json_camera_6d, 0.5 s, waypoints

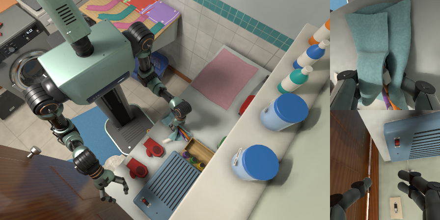R -208 386 857, 49 78 38, 76 -60 24, 45, tips 0 -32 145, 12 31 146, -12 30 146. L 72 108 1194, -9 47 88, 87 -39 30, 3, tips 0 10 144, 12 -10 145, -12 -9 146. Base. Camera 2033, 0 -37 -93
{"right": {"position": [-0.208, 0.386, 0.857], "rotation": [-0.414, -0.177, 0.893, 0.765, -0.600, 0.236], "gripper": 0.045, "thumb": [0.000, -0.032, 0.145], "index": [0.012, 0.031, 0.146], "middle": [-0.012, 0.030, 0.146]}, "left": {"position": [0.072, 0.108, 1.194], "rotation": [-0.489, -0.788, 0.373, 0.867, -0.394, 0.304], "gripper": 0.003, "thumb": [0.000, 0.010, 0.144], "index": [0.012, -0.010, 0.145], "middle": [-0.012, -0.009, 0.146]}, "base": [0.000, 0.000, 0.000]}

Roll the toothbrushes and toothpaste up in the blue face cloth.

{"right": {"position": [-0.208, 0.386, 0.857], "rotation": [-0.413, -0.177, 0.893, 0.765, -0.600, 0.235], "gripper": 0.045, "thumb": [0.000, -0.032, 0.145], "index": [0.012, 0.031, 0.147], "middle": [-0.012, 0.031, 0.146]}, "left": {"position": [0.081, 0.092, 1.200], "rotation": [-0.255, -0.869, 0.424, 0.963, -0.192, 0.187], "gripper": 0.000, "thumb": [0.000, -0.006, 0.136], "index": [0.012, 0.003, 0.139], "middle": [-0.012, 0.003, 0.140]}, "base": [0.000, 0.000, 0.000]}
